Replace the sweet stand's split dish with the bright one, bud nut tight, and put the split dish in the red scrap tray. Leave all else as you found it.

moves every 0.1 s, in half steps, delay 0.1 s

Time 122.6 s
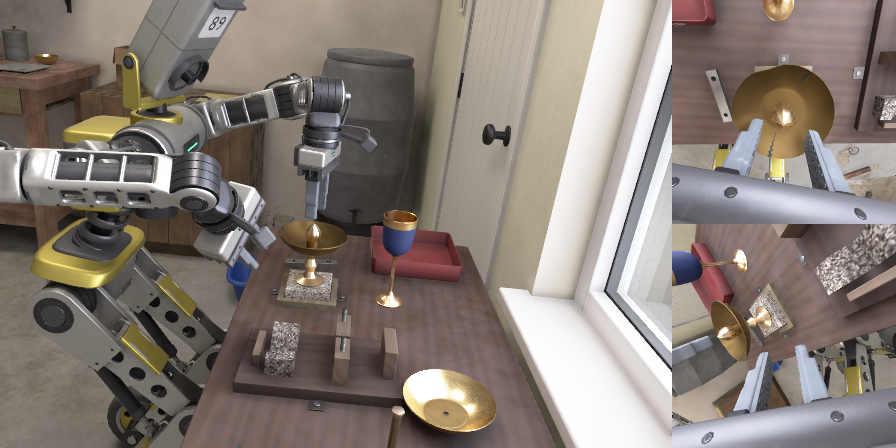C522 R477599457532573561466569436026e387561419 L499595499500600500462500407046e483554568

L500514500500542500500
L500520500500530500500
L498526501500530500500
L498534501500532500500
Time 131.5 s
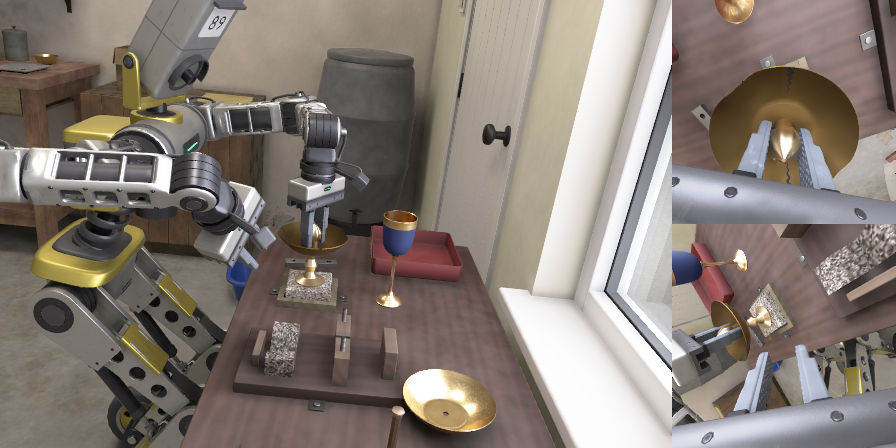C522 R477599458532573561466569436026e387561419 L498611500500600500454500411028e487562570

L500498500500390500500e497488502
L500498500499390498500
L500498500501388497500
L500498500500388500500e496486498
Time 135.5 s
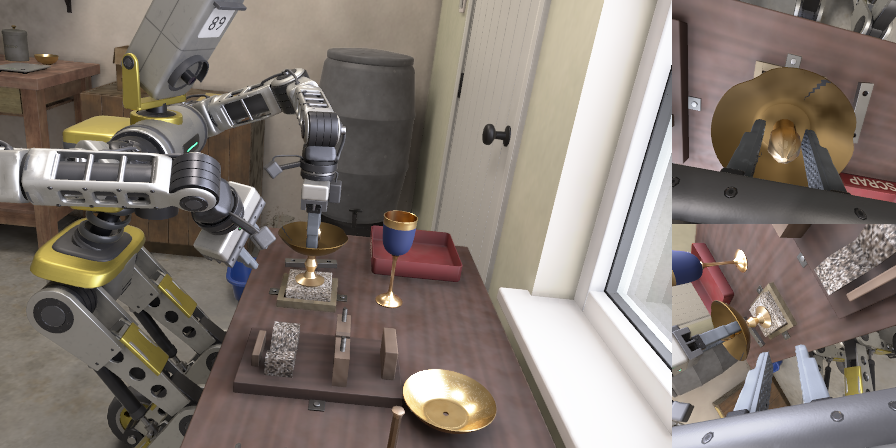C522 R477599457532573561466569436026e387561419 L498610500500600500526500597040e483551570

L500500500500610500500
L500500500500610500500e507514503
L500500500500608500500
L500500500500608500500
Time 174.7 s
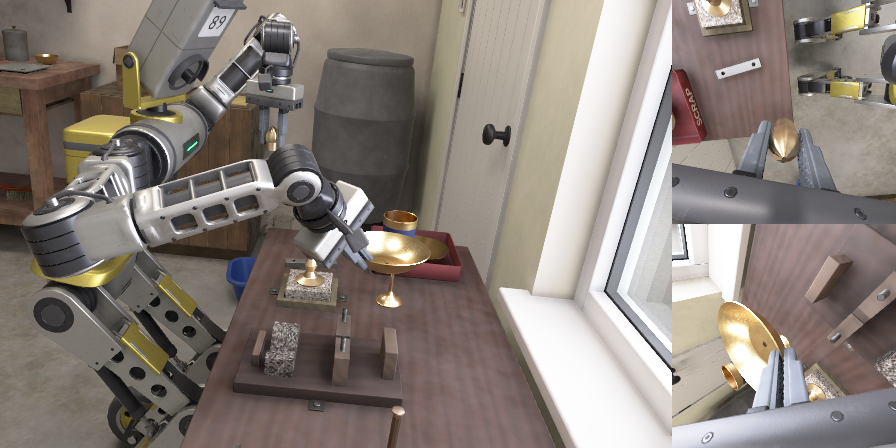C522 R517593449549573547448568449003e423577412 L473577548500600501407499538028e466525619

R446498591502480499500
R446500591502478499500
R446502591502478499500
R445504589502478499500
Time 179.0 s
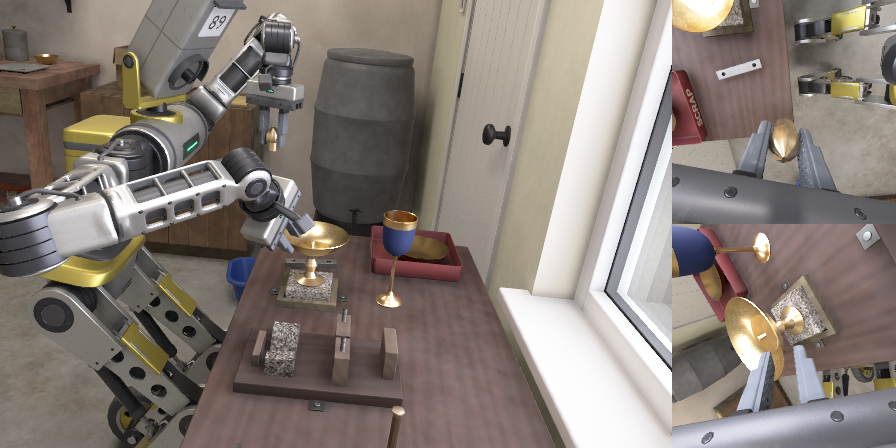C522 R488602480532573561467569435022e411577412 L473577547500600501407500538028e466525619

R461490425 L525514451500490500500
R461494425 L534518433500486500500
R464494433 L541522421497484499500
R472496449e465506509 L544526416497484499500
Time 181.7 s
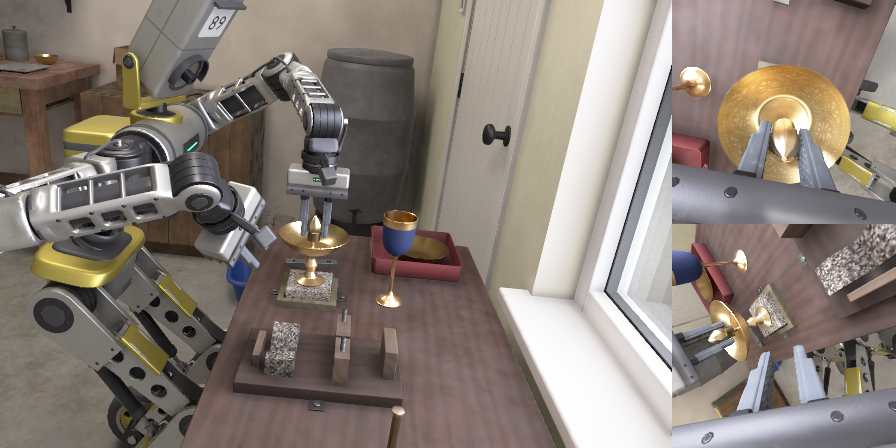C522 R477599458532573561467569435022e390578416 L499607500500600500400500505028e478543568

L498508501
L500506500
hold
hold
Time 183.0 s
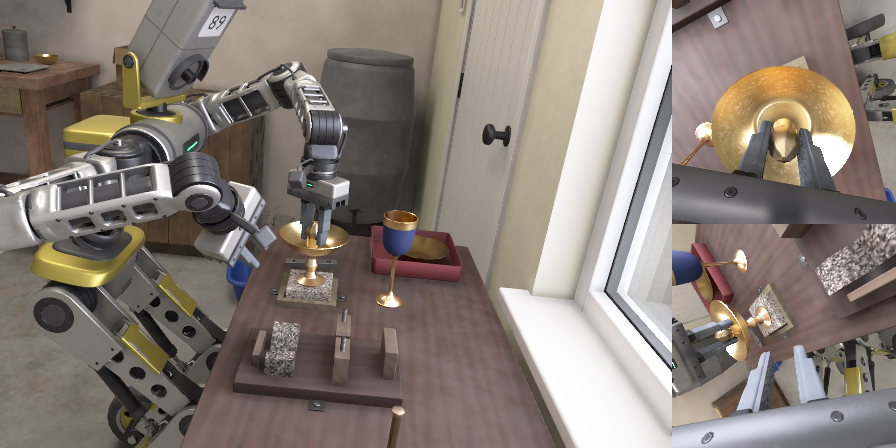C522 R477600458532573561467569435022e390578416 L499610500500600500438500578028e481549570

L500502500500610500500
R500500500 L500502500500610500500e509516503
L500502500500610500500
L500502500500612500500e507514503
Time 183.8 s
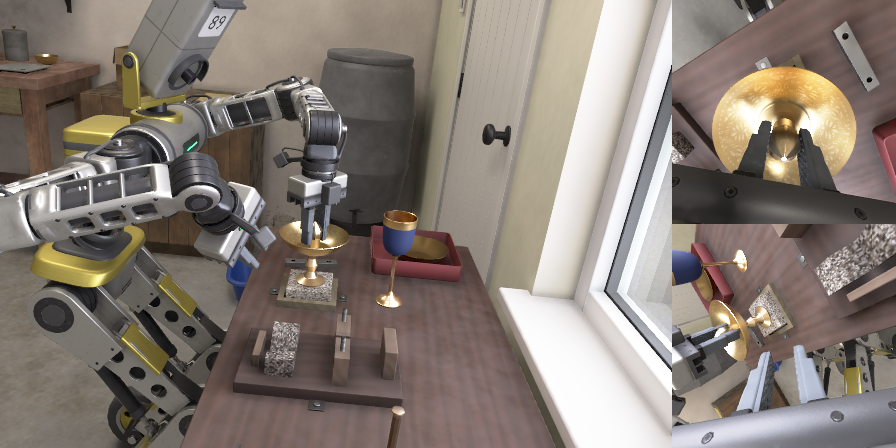C522 R477600458532573561467569435022e390578416 L499610500500600500577500564028e485555571

L500504500500610500500
L500504500500610500500e504512499
L500504500500610500500
L500504500500612500500
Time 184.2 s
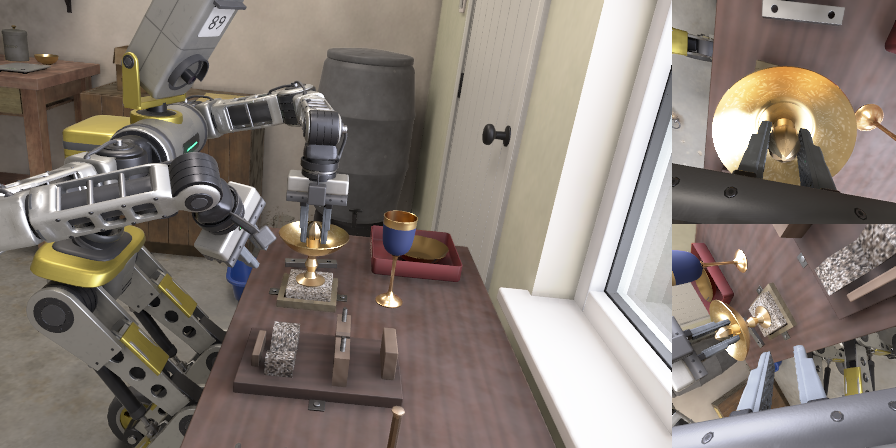C522 R477599458532573561467569435022e390578416 L499610500500600500599500487028e486558571

L500504500500612500500e503510501
L500504500500610500500
L500504500500610500500
L500504500500610500500e503510501
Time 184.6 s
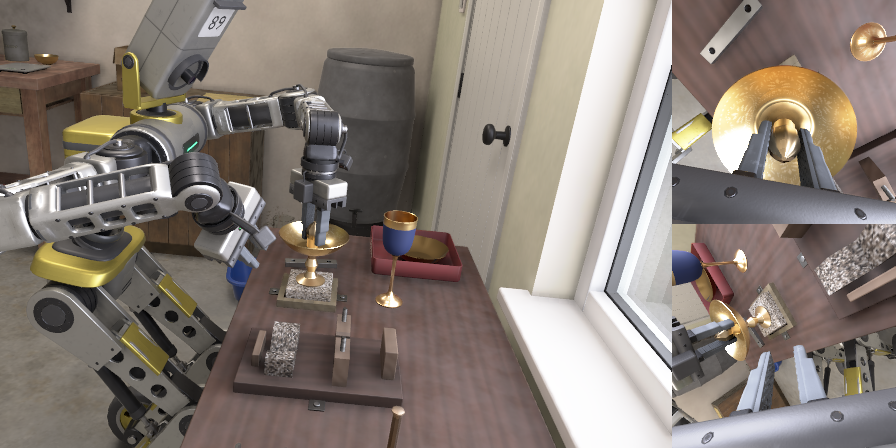C522 R477600458532573561467569435022e390578416 L499610500500600500557500418028e486560571

L500504500500610500500
L500504500500610500500
L500504500500612500500e502508499
L500504500500612500500
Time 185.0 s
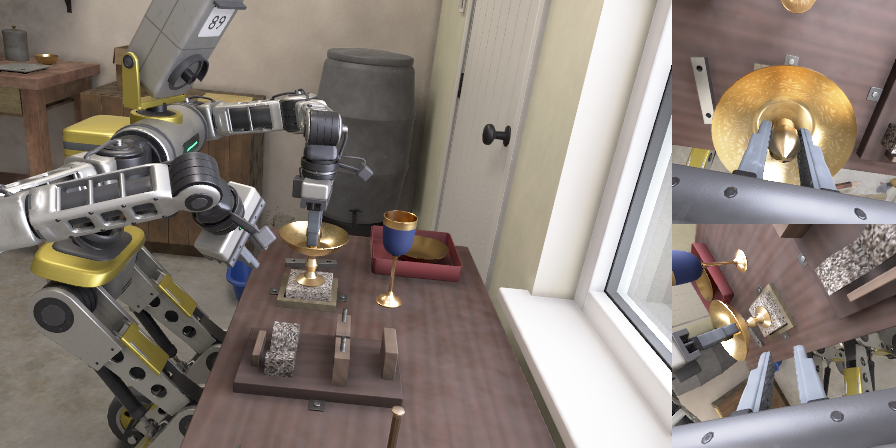C522 R477600458532573561467569435022e390578416 L499610500500600500479500402028e487563571

L500504500500610500500
L500504500500602500500e502506499
L500504500500564500500
L500504500500524500500
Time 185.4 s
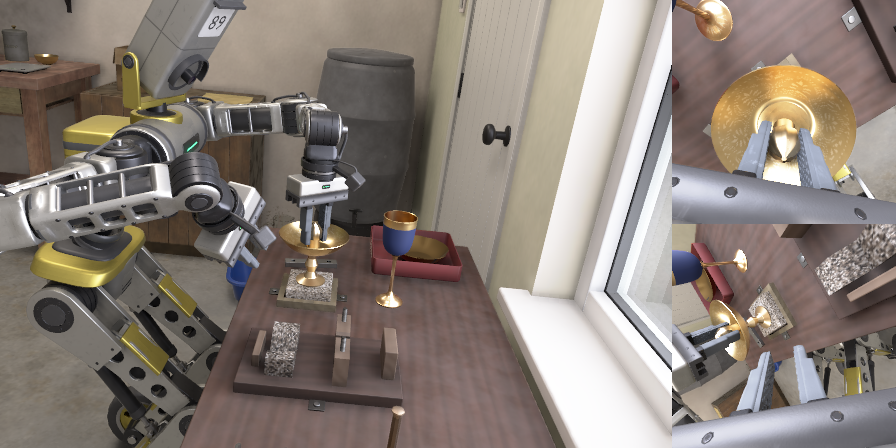C522 R477599458532573561467569435022e390578416 L499610500500600500415500448028e487564570

hold
hold
L500500500500500500500
hold
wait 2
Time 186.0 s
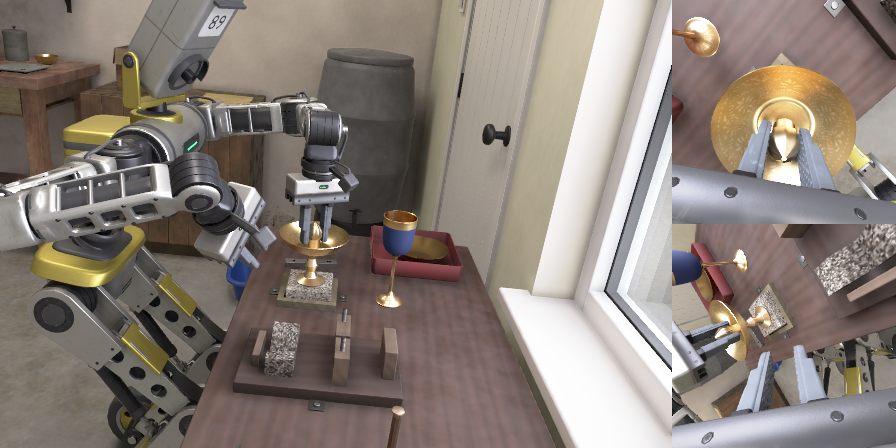C522 R477600458532573561467569435022e390578416 L499610500500600500409500458028e487564571

L500500500500494500512
L500502500500484500500
L500502500500448500500
L500502500500412500500
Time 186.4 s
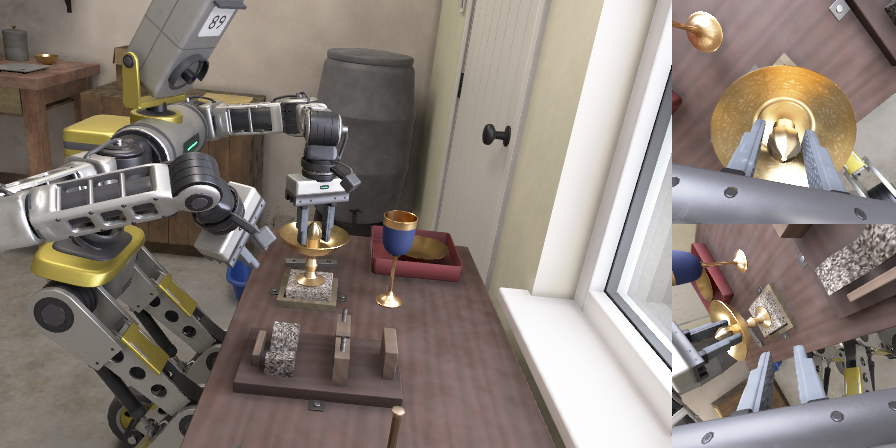C522 R477600458532573561467569435022e390578416 L499610500500600500419500442040e487564571

L500500500500394500500e498490501
L500500500500392500500
L500498500500390500500
L500500500500390500500e498492501
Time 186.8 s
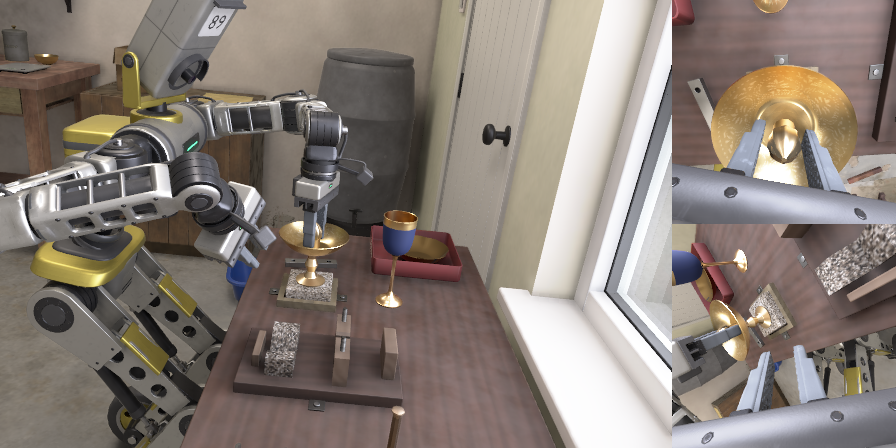C522 R477600458532573561467569435022e390578416 L499610500500600500475500403040e487563571

L500500500500390500500
L500500500500390500500e497488499
L500500500500392500500
L500500500500392500500
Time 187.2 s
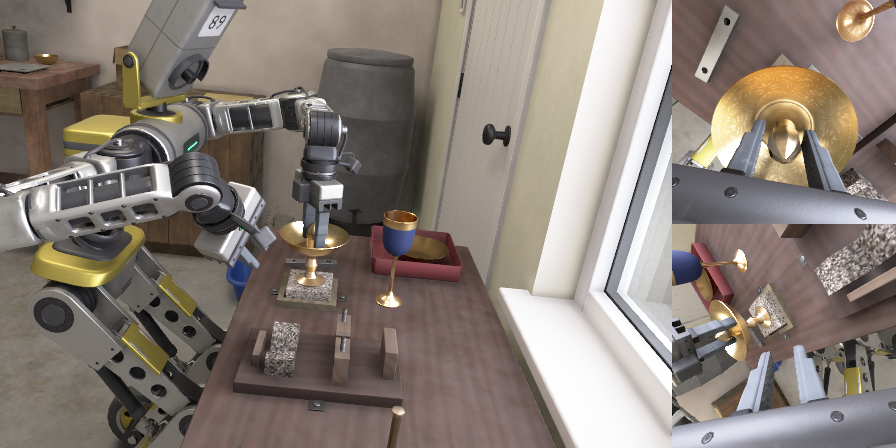C522 R477600458532573561467569435022e390578416 L499610500500600500562500422040e486561571

L500500500501390502500e496488498
L500500500501390502500
L500500500500390500500
L500500500500390500500e496486501
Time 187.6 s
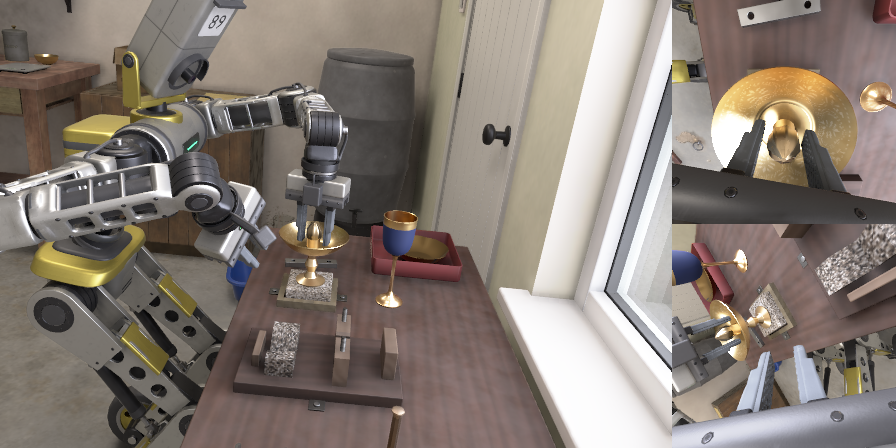C522 R477600458532573561467569435022e390578416 L499610500500600500600500492040e486559571

L500500500500392500500
L500500500500392500500
L500500500500390500500e494484499
L500500500500390500500
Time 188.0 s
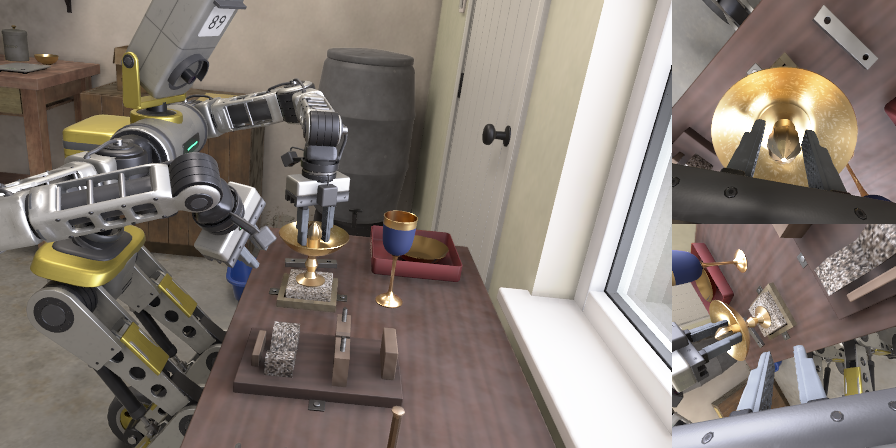C522 R477600458532573561467569435022e390578416 L499610500500600500574500568040e485555571

L499500498500390500500
L500500500500390500500e493484497
L500498500500392500500
L500498500500392500500e491482497
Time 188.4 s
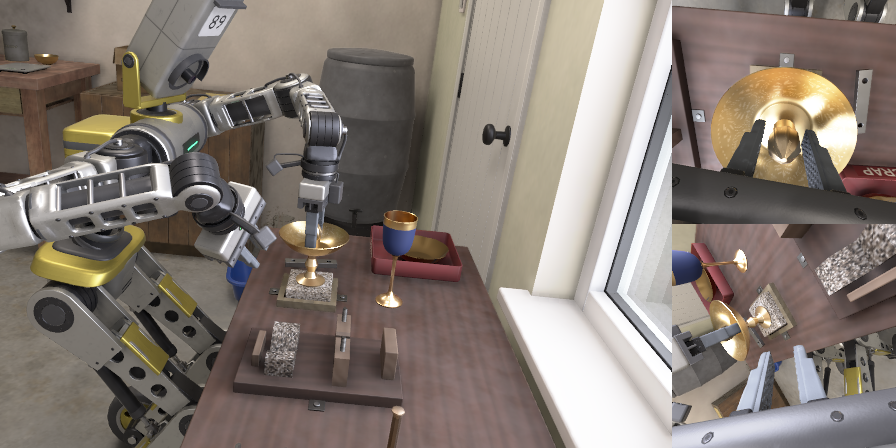C522 R477599458532573561467569435022e390578416 L499610500500600500511500599040e484553570

L500502500500390500500
L500500500500390500500e491482497
L500500500500390500500
L500500500500390500500e488480496
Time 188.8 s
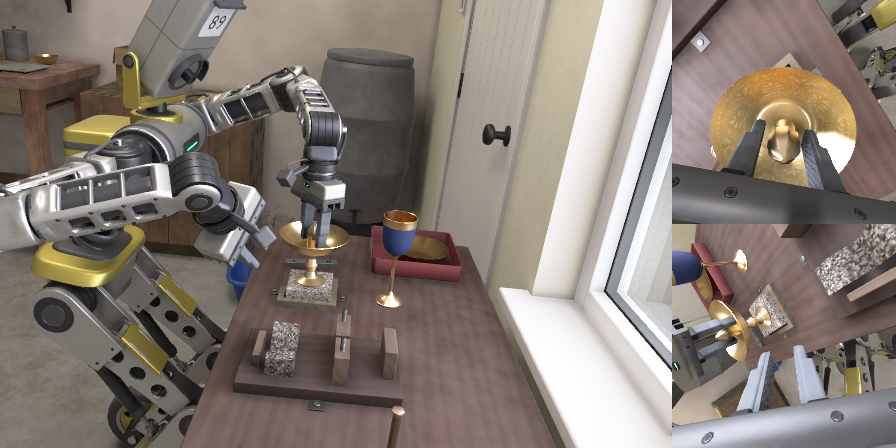C522 R477599458532573561467569435022e390578416 L499610500500600500435500576040e482549570

L500500500500392500500
L500500500500398500460
L500500500500432500500
L500500500500478500500
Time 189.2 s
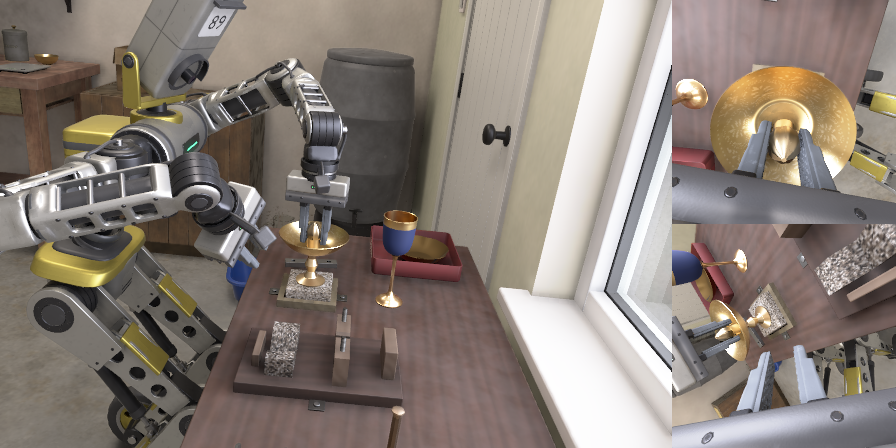C522 R477600458532573561467569435022e390578416 L499610500500600500400500510028e479546569

L500500500500538500500e501502502
L500500500500586500500
L500500500500606500500
L500500500498610501500e512516506
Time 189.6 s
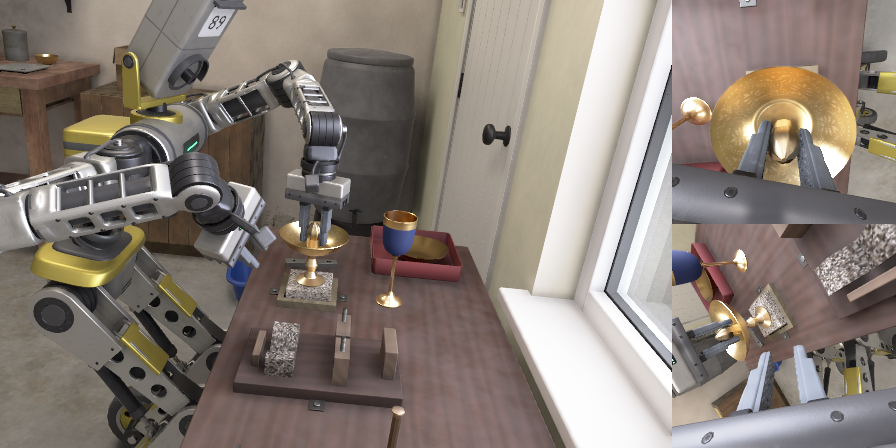C522 R477600458532573561467569435022e390578416 L499610500500600500411500545028e480547569

L500500500498610501500
L500500500500610500500
L500500500500610500500e509518503
L500500500498610501500
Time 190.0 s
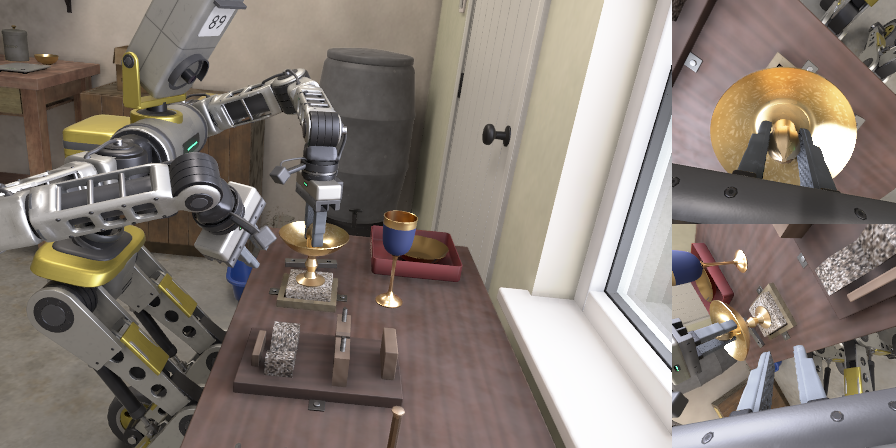C522 R477600458532573561467569435022e390578416 L499610500500600500482500598028e483552570

L500500500500612500500e507514503
L500500500500612500500
L500500500500610500500
L500500500500610500500e506514501
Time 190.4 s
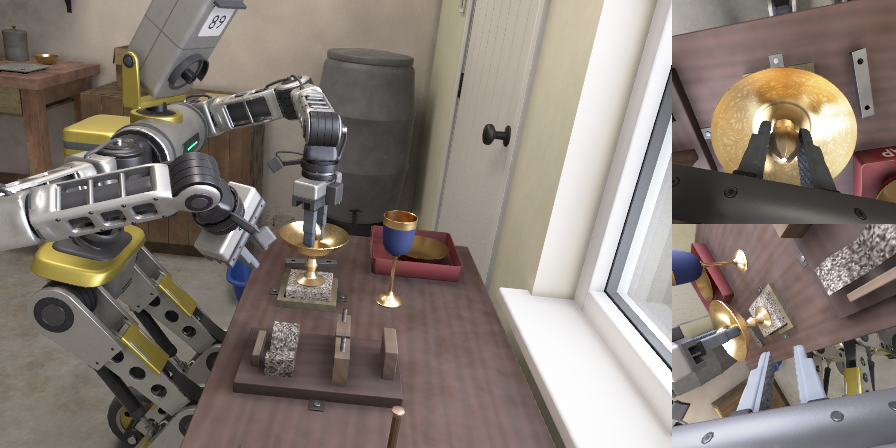C522 R477600458532573561467569435022e390578416 L499610500500600500561500579028e485555571

L500500500500610500500
L500500500500610500500e504512502
L500500500500610500500
L500500500500612500500e503510501
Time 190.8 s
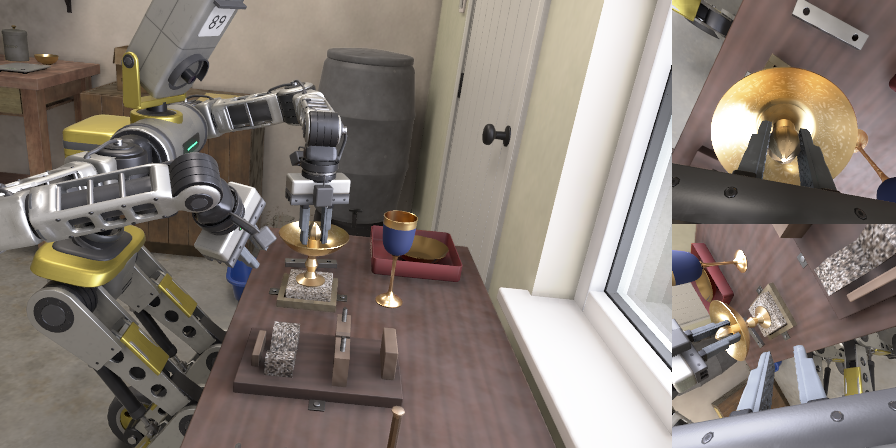C522 R477600458532573561467569435022e390578416 L499610500500600500600500509028e486558571

L500500500500612500500
L500500500500610500500
L500500500500610500500e503510498
L500500500500610500500
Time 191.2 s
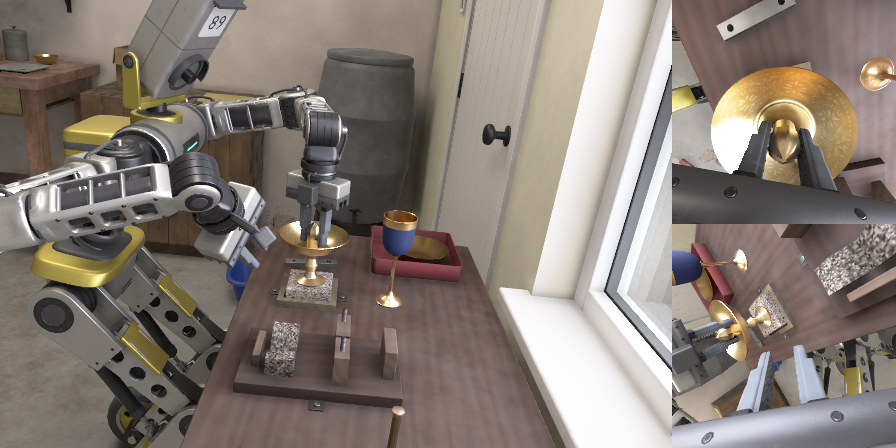C522 R477599458532573561467569435022e390578416 L499610500500600500574500433028e486561571

L500500500500610500500
L500500500500610500500e502506499
L500500500500610500500
L500500500500612500500
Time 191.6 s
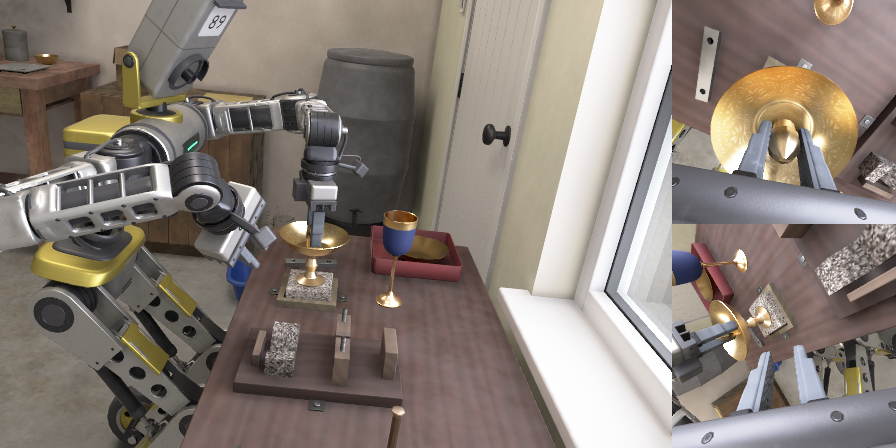C522 R477600458532573561467569435022e390578416 L499610500500600500501500400028e487563571

L500500500500612500500e501504497
L500500500500610500500
L500500500500610500500
L500500500500602500500
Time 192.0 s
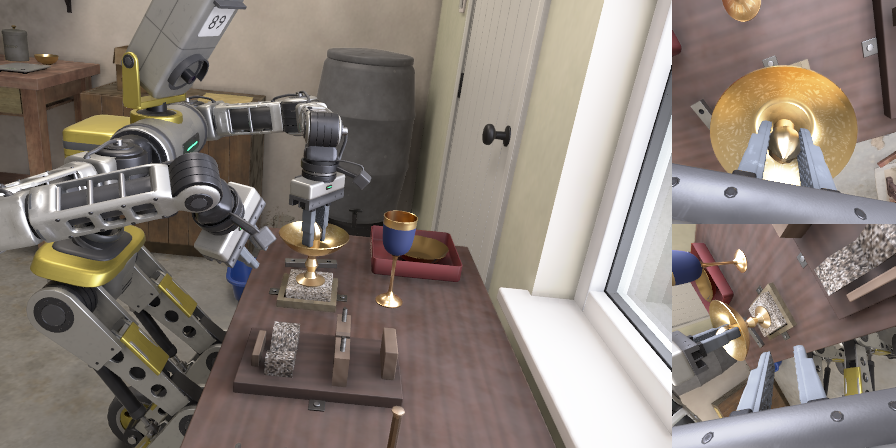C522 R477600458532573561467569435022e390578416 L499610500500600500434500425028e487564571

L500500500500564500500
L500500500500524500500
hold
hold
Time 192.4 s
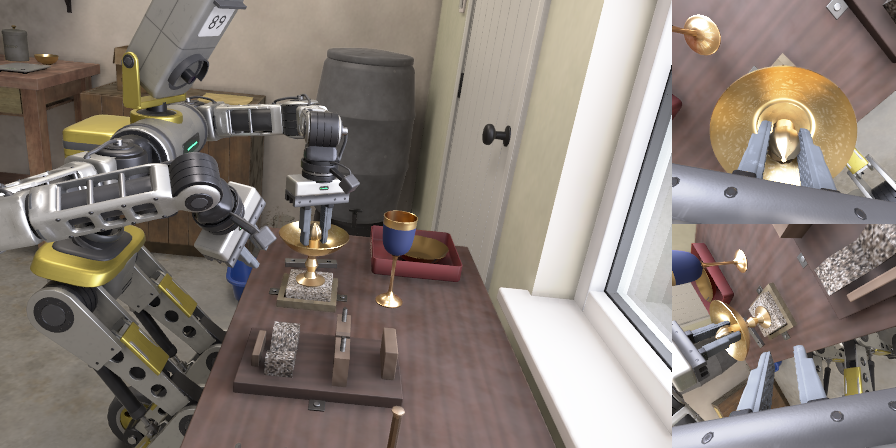C522 R477600458532573561467569435022e390578416 L499610500500600500410500456028e487565570

L500500500500496500512
L500500500500486500500e498492501
L500500500500448500500
L500500500500412500500
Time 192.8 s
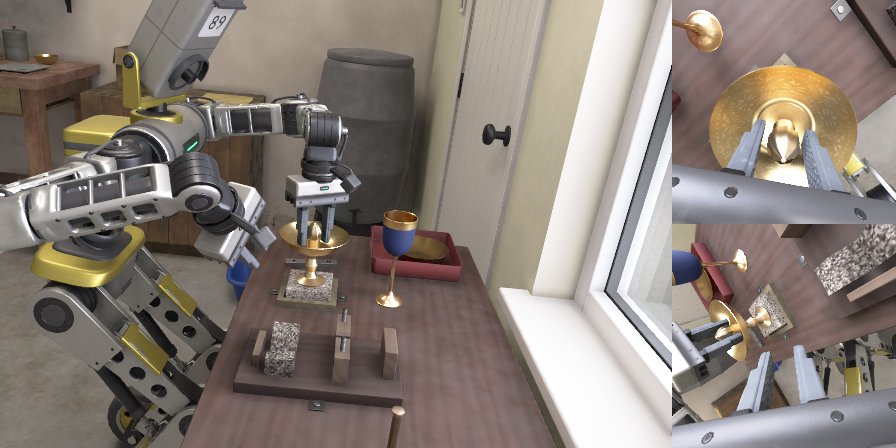C522 R477600458532573561467569435022e390578416 L499610500500600500415500448040e487565570

L500500500500394500500e498490501
L500500500500392500500
L500500500500392500500
L500500500500390500500e498492501
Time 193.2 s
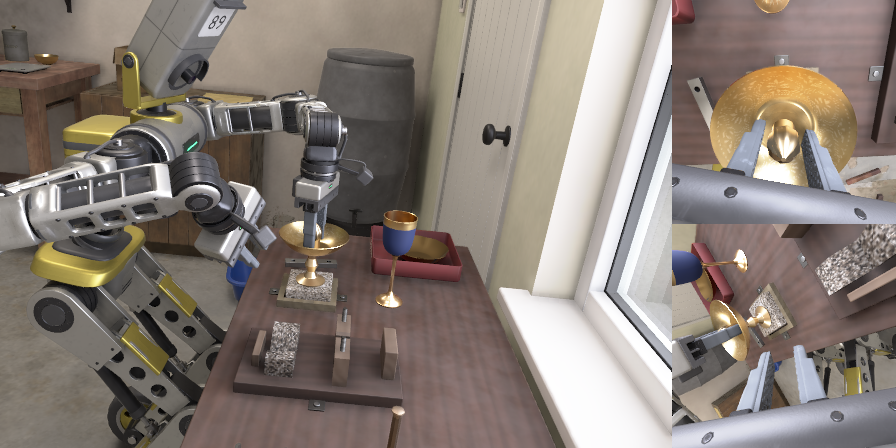C522 R477599458532573561467569435022e390578416 L499610500500600500476500403040e487563571

L500500500500390500500
L498500501500392500500
L500500500501392502500e496488498
L500500500501390502500
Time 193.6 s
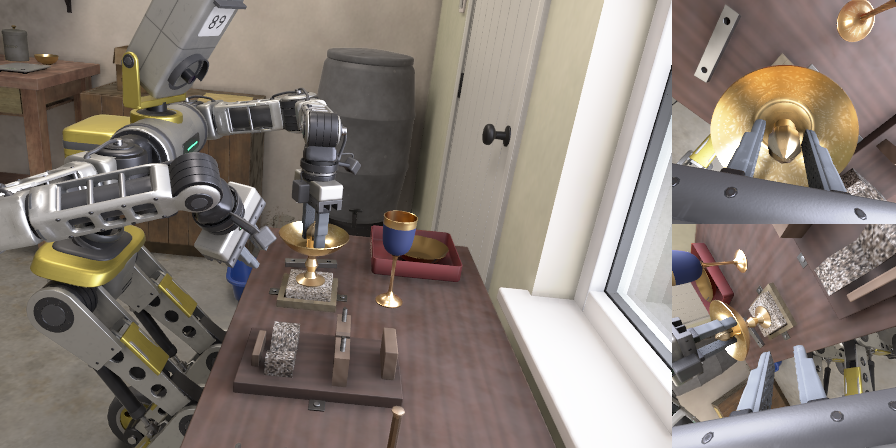C522 R477600458532573561467569435022e390578416 L499610500500600500563500422040e486561571

L500500500500390500500
L500500500500392500500e497488502
L500500500500392500500
L500500500500390500500
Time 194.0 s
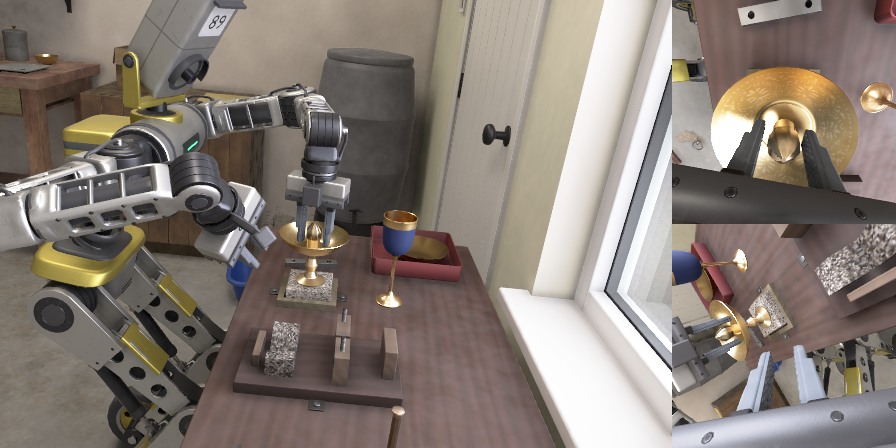C522 R477600458532573561467569435022e390578416 L499610500500600500600500493040e486559571

L500500500500390500500e496486501
L500500500500390500500
L500500500500392500500
L500500500501392502500e493486497
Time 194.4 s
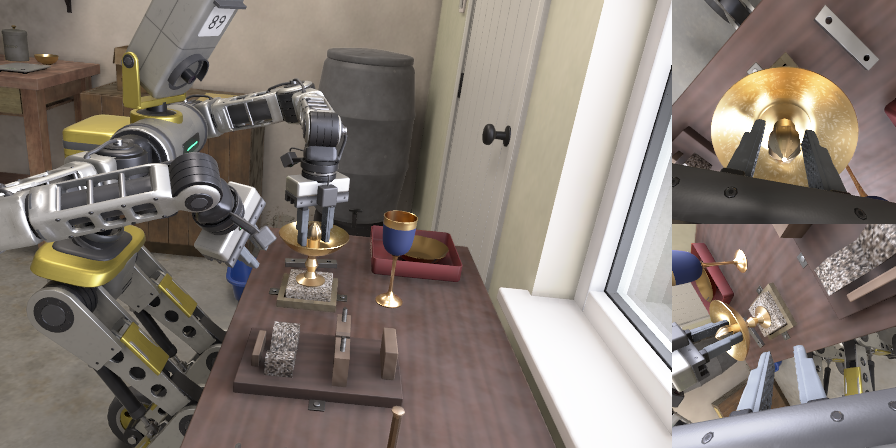C522 R477600458532573561467569435022e390578416 L499610500500600500573500568040e485556571

L500500500500392500500
L500500500500390500500
L500500500500390500500e493484497
L500498500500392500500
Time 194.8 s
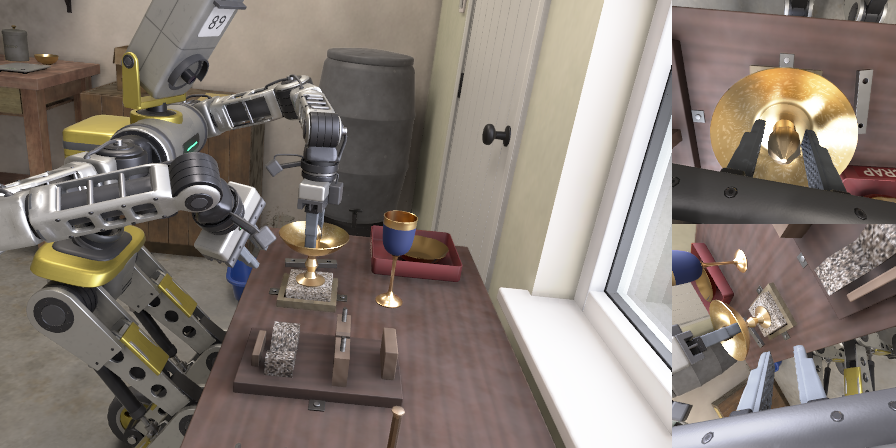C522 R477600458532573561467569435022e390578416 L499611500500600500511500599040e484554571

L500498500500392500500e491480497
L501500502500390500500
L500500500500390500500
L500500500500392500500e489482495
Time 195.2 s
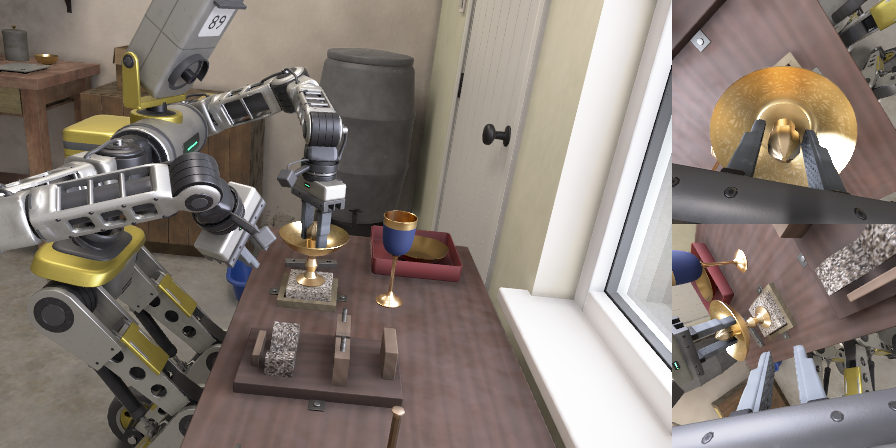C522 R477600458532573561467569435022e390578416 L499610500500600500427500569040e482549570

L500500500500392500500
L500500500500398500460
L499500498500432500500e491486497
L500500500500478500500
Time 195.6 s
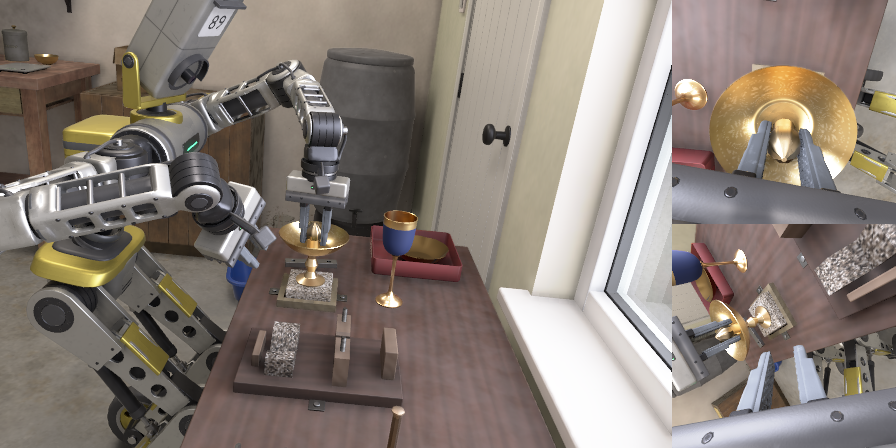C522 R477600458532573561467569435022e390578416 L499610500500600500401500510028e480547569

L500500500500538500500
L500500500500586500500
L500500500500606500500e509516503
L500500500500610500500
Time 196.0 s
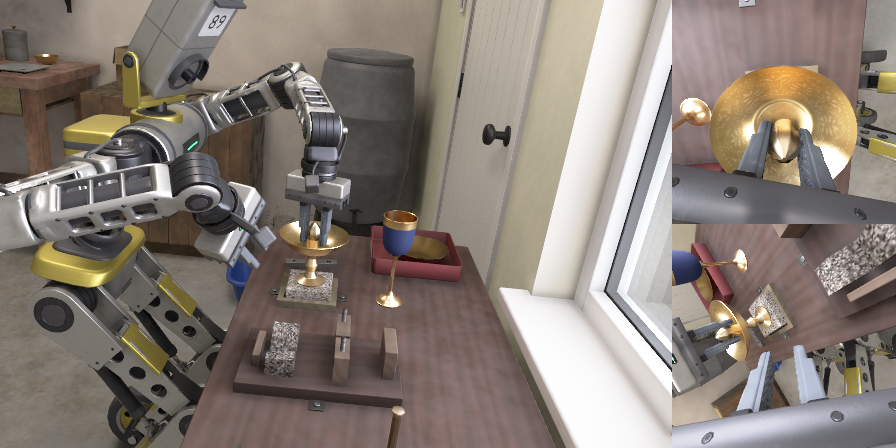C522 R477600458532573561467569435022e390578416 L499610500500600500411500545028e481548569

L500500500500610500500
L500500500500610500500e509518503
L500500500500610500500
L500500500498610501500e507512503
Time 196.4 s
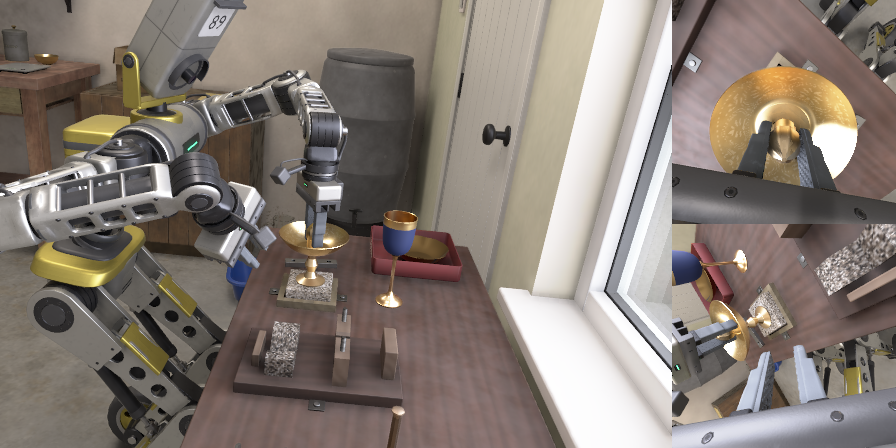C522 R477600458532573561467569435022e390578416 L499610500500600500483500599028e483552570

L500500500498610501500
L500500500500612500500
L500500500500612500500
L500500500498610501500e507514503
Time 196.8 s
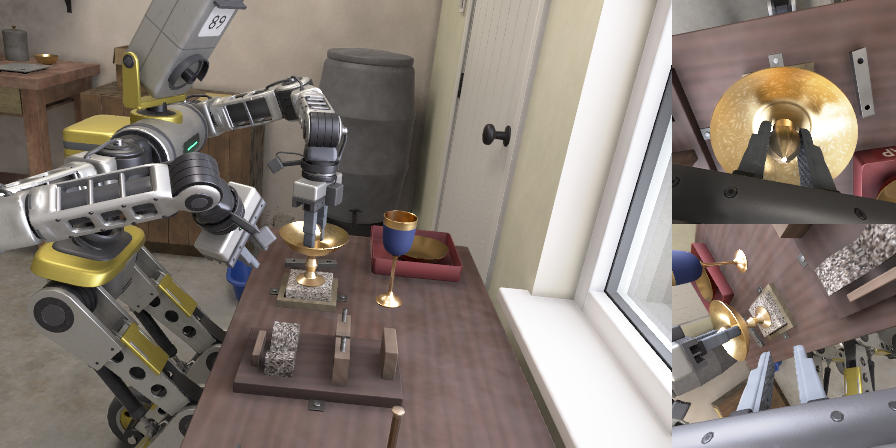C522 R477600458532573561467569435022e390578416 L499611500500600500553500585028e484555570

L500500500500610500500
L500500500500610500500
L500500500498610501500e504510502
L500500500500610500500
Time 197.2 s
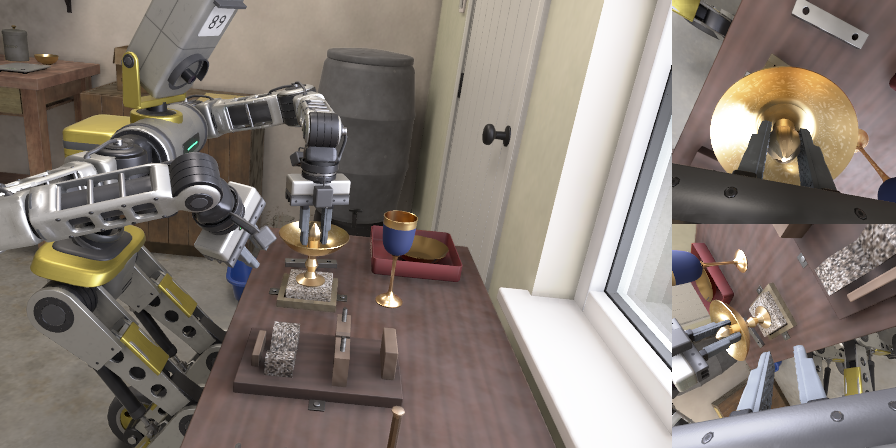C522 R477600458532573561467569435022e390578416 L499611500500600500600500509028e486558571

L500500500500610500500
L500500500500612500500e503510501
L500500500500612500500
L500500500500610500500
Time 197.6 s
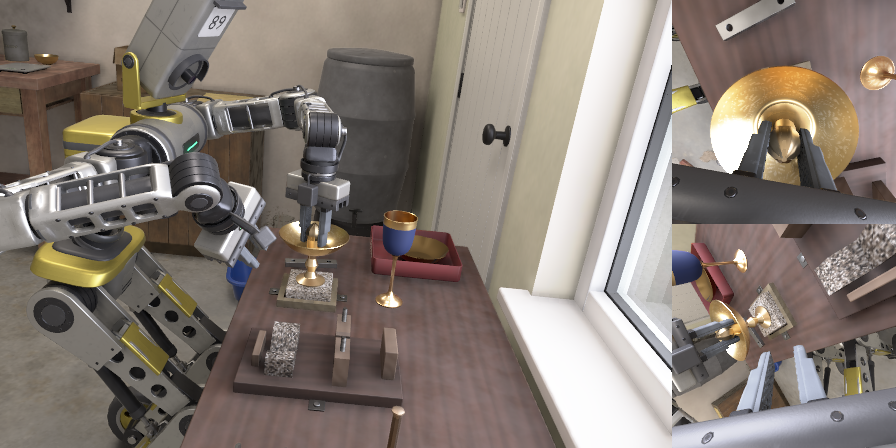C522 R477600458532573561467569435022e390578416 L499611500500600500580500440028e486560571

L500500500500610500500e503510501
L500500500500610500500
L500500500500610500500e502506499
L500500500500610500500
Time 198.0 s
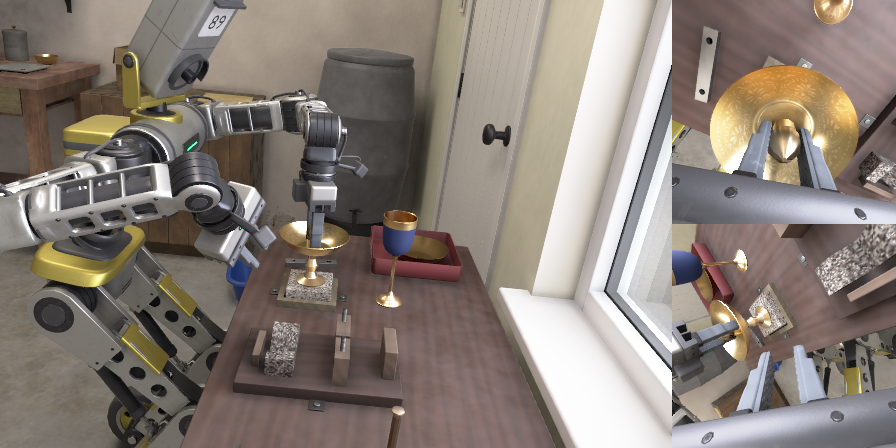C522 R477599458532573561467569435022e390578416 L499611500500600500511500401028e487563571

L500500500500612500500
L500500500500612500500e501504497
L500500500500610500500
L500500500500602500500
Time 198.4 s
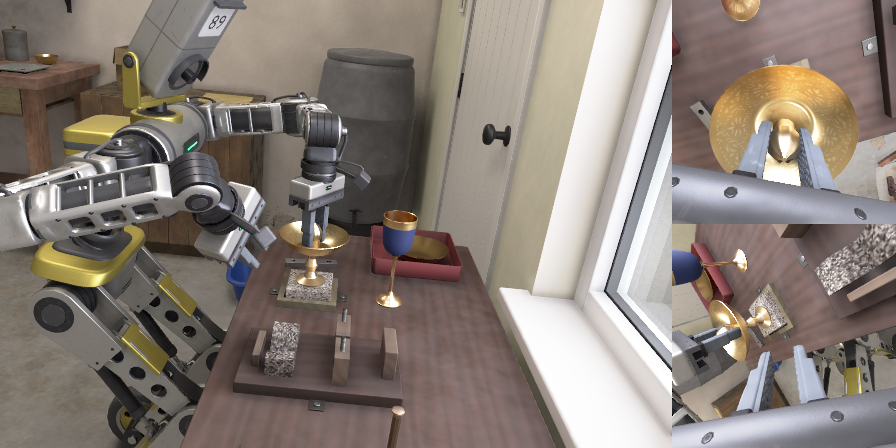C522 R477600458532573561467569435022e390578416 L499611500500600500434500425028e487564571

L500500500500564500500
L500500500500524500500
hold
hold
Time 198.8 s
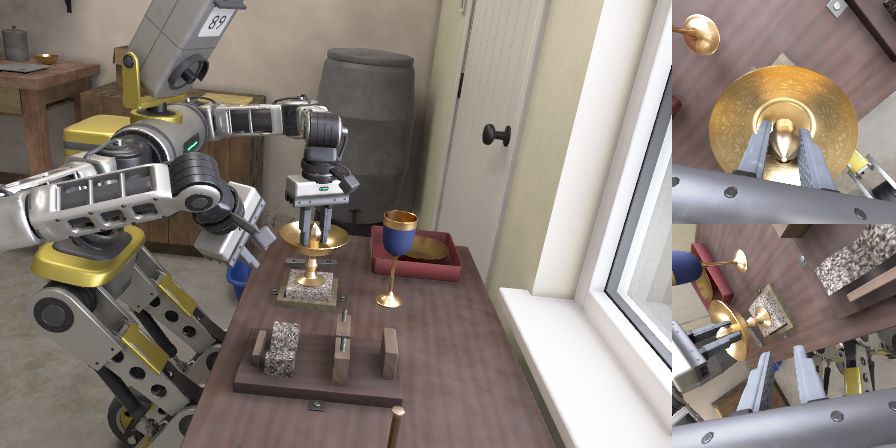C522 R477600458532573561467569435022e390578416 L499611500500600500410500456028e487566571

L500500500500496500512
L500500500500484500500
L500500500500448500500e499490498
L500500500500412500500
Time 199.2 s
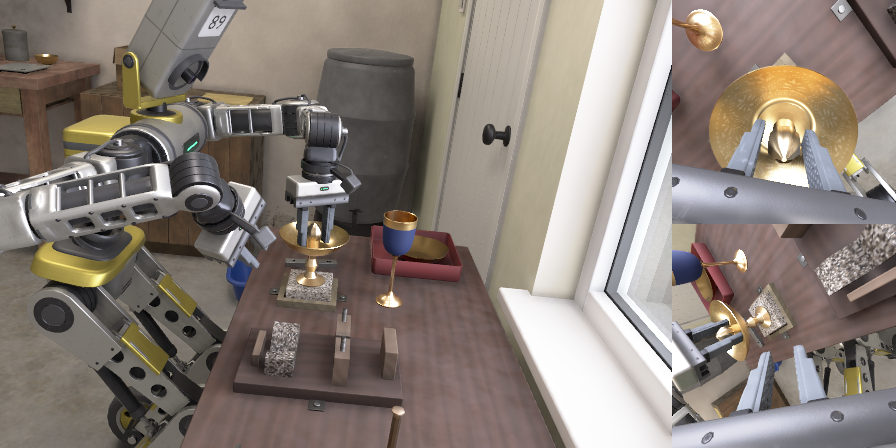C522 R477600458532573561467569435022e390578416 L499611500500600500415500447040e487566571

L500500500500396500500
L500502500500392500500e498492501
L500500500500390500500
L500500500500390500500
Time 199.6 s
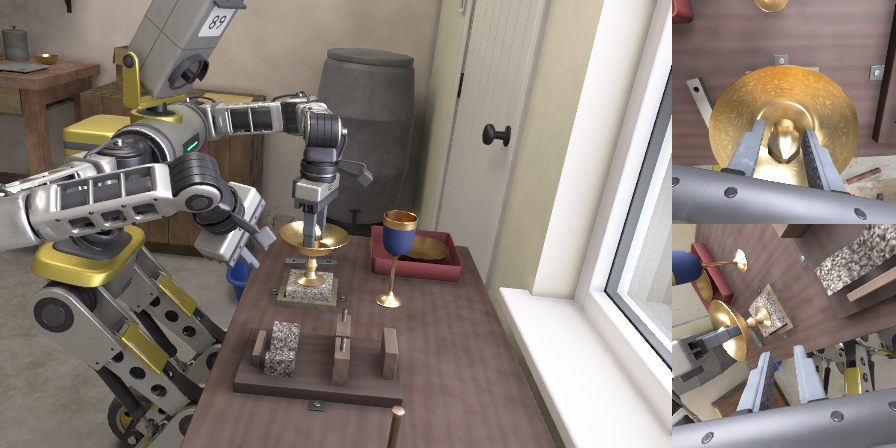C522 R477600458532573561467569435022e390578416 L499611500500600500476500403040e487564571

L500500500501390502500e497490499
L500500500501392502500
L500500500500392500500
L500500500500390500500e497490499
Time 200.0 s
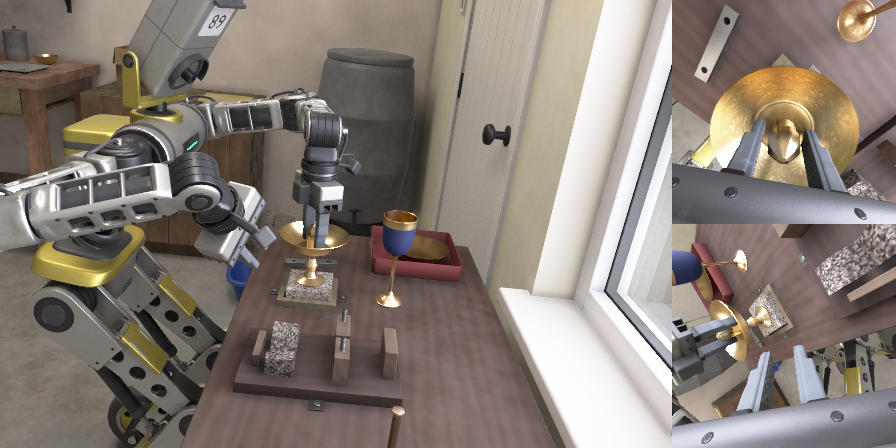C522 R477600458532573561467569435022e390578416 L499611500500600500554500416040e487562571

L500500500500390500500
L500500500500392500500
L500500500500392500500e497486499
L500500500500390500500
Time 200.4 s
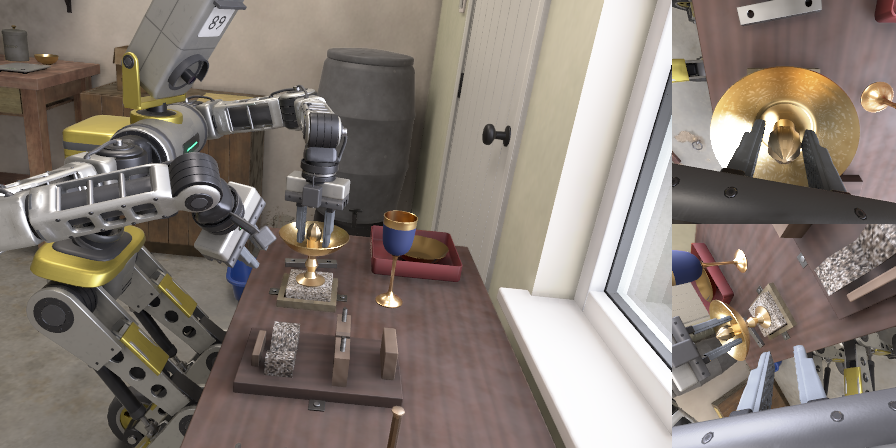C522 R477599458532573561467569435022e390578416 L499611500500600500600500492040e486559571

L500500500500390500500
L500500500501390502500e493486497
L500500500501390502500
L500498500500392500500
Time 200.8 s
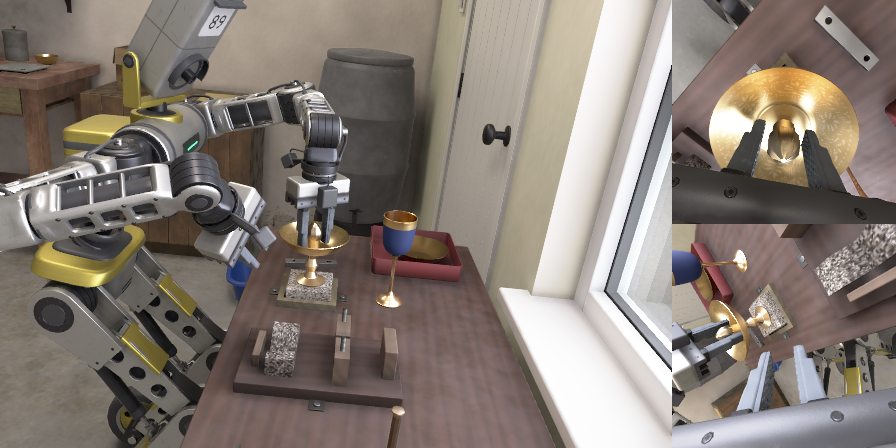C522 R477600458532573561467569435022e390578416 L499611500500600500580500560040e485557571

L500500500500392500500e494484499
L500500500500390500500
L500500500500390500500
L500500500500392500500e492482498
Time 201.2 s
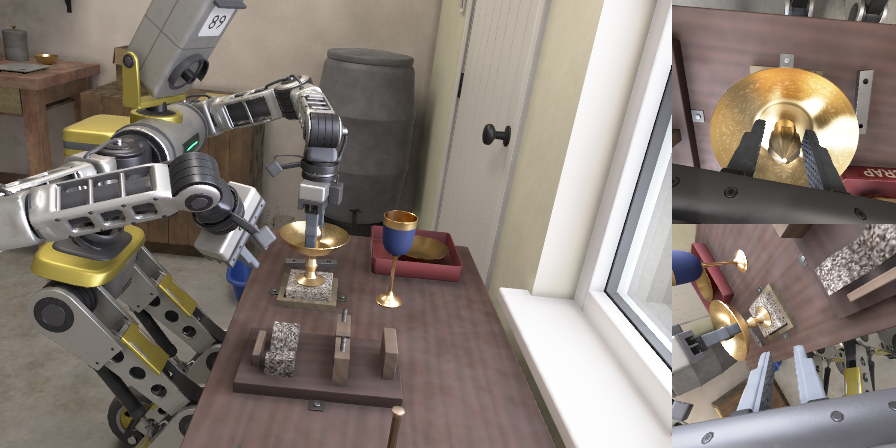C522 R477599458532573561467569435022e390578416 L499611500500600500511500599040e484554570

L500500500500392500500
L500500500500390500500
L500500500500390500500e491482497
L500500500500392500500
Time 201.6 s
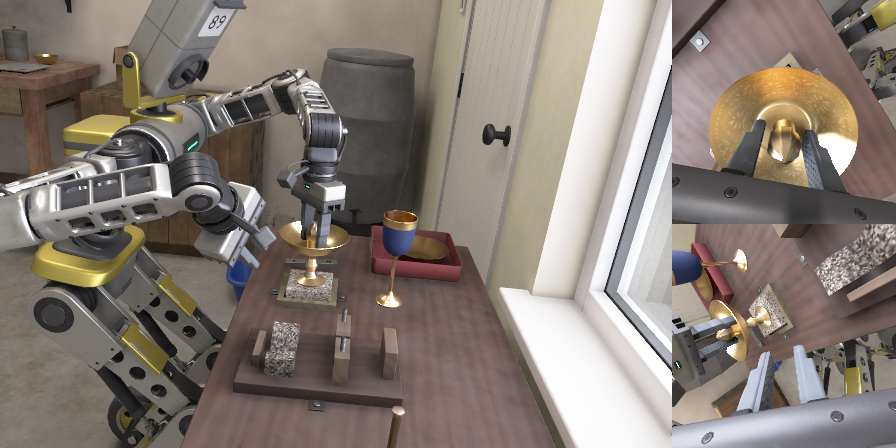C522 R477600458532573561467569435022e390578416 L499611500500600500427500569040e482550570

L500498500500392500500
L500500500500398500460e488482494
L500500500500432500500
L500500500500478500500
